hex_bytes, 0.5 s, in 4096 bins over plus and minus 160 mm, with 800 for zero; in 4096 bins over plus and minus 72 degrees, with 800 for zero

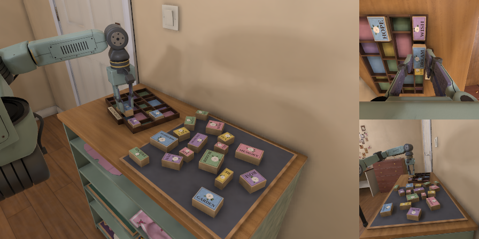R -201 421 769, 0 100 0, -83 0 -56, 29. Base. Camera 494, 0 53 84, 100 0 0

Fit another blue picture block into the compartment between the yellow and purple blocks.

7FF800904800800800D6D800800800
